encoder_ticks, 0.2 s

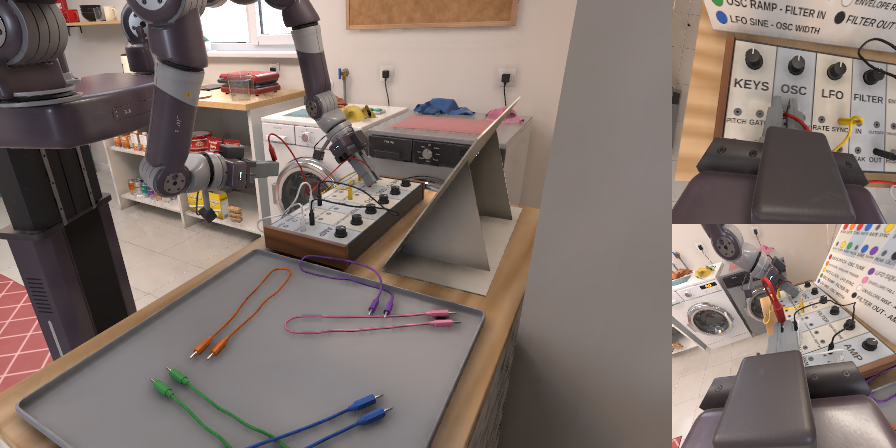R joints 0 43 63 93 -54 -90 -16, 381 -7 1022, 55 81 -20, 82 -57 -1, 2. L joints 12 60 21 89 -46 -33 11, 567 206 932, 59 -28 -76, -43 -90 0, 10. Torso joints 873. Base. Camera 655 -825 1286, -16 89 -42, 99 16 -3
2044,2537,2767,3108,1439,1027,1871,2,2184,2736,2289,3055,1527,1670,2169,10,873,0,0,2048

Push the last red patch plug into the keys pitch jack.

2044,2536,2768,3109,1439,1026,1869,0,2184,2732,2290,3058,1529,1668,2167,0,874,0,0,2048
